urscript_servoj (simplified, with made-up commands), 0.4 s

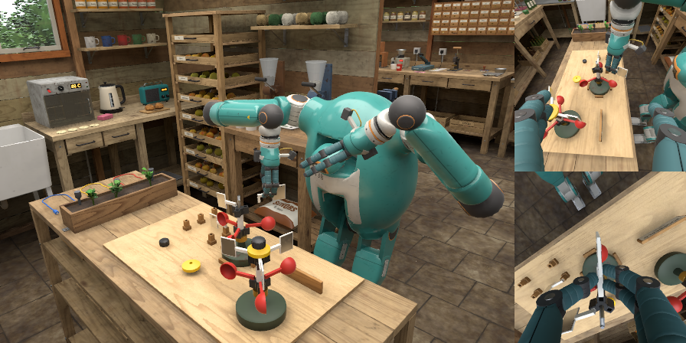R joints 95 47 -64 114 93 -98 28, 389 -67 223, 7 -3 -100, 50 87 1, 3, tips 0 -10 145, 12 9 147, -12 9 147. L joints 59 59 -4 105 -66 93 -125, 428 171 383, 7 -78 -62, -99 0 -11, 126, tips 0 75 145, 12 -74 147, -12 -74 147. Torso joints 478. Base. Camera 1182 685 715, -66 -66 -36, -70 72 -3
right: servoj([1.6601, 0.8154, -1.1151, 1.9925, 1.6304, -1.7110, 0.4828])
right: rq_move(250)
right: set_thumb([0.000, -0.010, 0.145])
right: set_index([0.012, 0.009, 0.147])
right: set_middle([-0.012, 0.009, 0.147])
left: servoj([1.0366, 1.0383, -0.0651, 1.8262, -1.1511, 1.6221, -2.1769])
left: rq_move(0)
left: set_thumb([0.000, 0.075, 0.145])
left: set_index([0.012, -0.074, 0.147])
left: set_middle([-0.012, -0.074, 0.147])
set_torso([0.478])
set_base([0.000, 0.000, 0.0000])

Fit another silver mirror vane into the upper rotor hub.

right: servoj([1.6471, 0.8305, -1.1093, 1.9905, 1.6197, -1.6962, 0.4677])
right: rq_move(255)
right: set_thumb([0.000, 0.003, 0.138])
right: set_index([0.012, -0.002, 0.142])
right: set_middle([-0.012, -0.003, 0.142])
set_base([0.000, 0.000, -0.0001])
